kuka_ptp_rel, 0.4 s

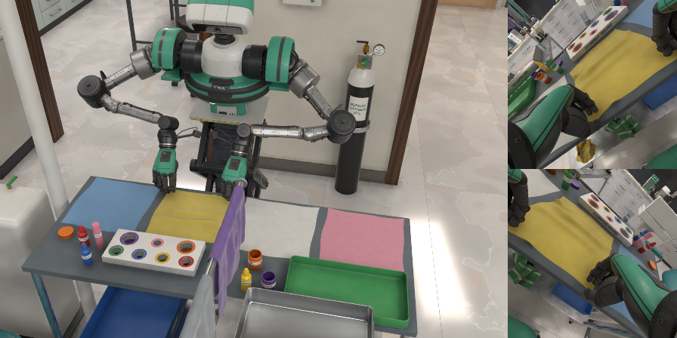R joints 57 59 -82 136 23 -75 78, 378 -113 16, -2 3 -100, 100 9 -2, 13, tips 15 33 124, 21 60 125, 4 62 126, -13 61 122, -27 63 109. L joints 49 52 -75 135 20 -81 75, 374 89 16, -2 -2 -100, -100 9 2, 14, tips 15 -33 124, 21 -61 125, 4 -64 126, -13 -61 122, -28 -63 109. Torso joints 258. Base. Camera 1694 427 1115, -79 -15 -59, -19 98 1

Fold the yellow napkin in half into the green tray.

R: PTP_REL {A1 -0.59, A2 0.59, A3 -0.23, A4 1.40, A5 -0.85, A6 -0.58, A7 0.63}
R: GRIP(11.2)
R: SET_middle({middle_x 0.5, middle_y -2.2, middle_z 0.7})
L: PTP_REL {A1 -0.49, A2 0.40, A3 -0.22, A4 1.12, A5 -0.65, A6 -0.53, A7 0.50}
L: GRIP(11.7)
L: SET_index({index_x 0.0, index_y 1.1, index_z 0.0})
L: SET_middle({middle_x -0.3, middle_y 2.0, middle_z -0.6})
